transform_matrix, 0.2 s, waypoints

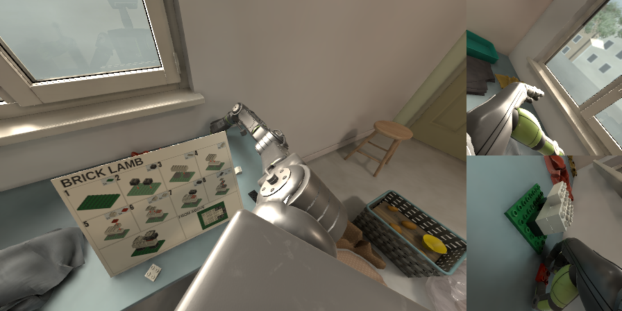R 508 -629 739, 39 -26 -88, 57 82 1, 19, tips 16 19 106, 18 62 108, 7 43 74, -10 40 66, -22 39 60. L 511 203 1087, 62 -77 -12, -78 -63 -2, 96, tips 15 12 123, 21 -106 124, 4 -106 125, -13 -107 122, -28 -104 102. Head -59 44. Camera 63 -71 1281, 37 -62 -70, -86 -52 0
right matrix: -0.728 0.565 0.388 0.508 0.502 0.825 -0.259 -0.629 -0.467 0.007 -0.884 0.739; gripper: 0.019; thumb: 0.016 0.019 0.106; index: 0.018 0.062 0.108; middle: 0.007 0.043 0.074; ring: -0.010 0.040 0.066; little: -0.022 0.039 0.060
left matrix: 0.059 -0.780 0.623 0.511 -0.109 -0.625 -0.773 0.203 0.992 -0.022 -0.122 1.087; gripper: 0.096; thumb: 0.015 0.012 0.123; index: 0.021 -0.106 0.124; middle: 0.004 -0.106 0.125; ring: -0.013 -0.107 0.122; little: -0.028 -0.104 0.102
head: -1.028 0.768

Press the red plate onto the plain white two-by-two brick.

right matrix: -0.710 0.608 0.354 0.504 0.548 0.794 -0.263 -0.631 -0.441 0.008 -0.897 0.738; gripper: 0.002; thumb: 0.016 0.026 0.105; index: 0.019 0.056 0.106; middle: 0.007 0.043 0.069; ring: -0.010 0.040 0.061; little: -0.020 0.039 0.056
left matrix: 0.058 -0.780 0.623 0.510 -0.109 -0.626 -0.773 0.202 0.992 -0.024 -0.121 1.087
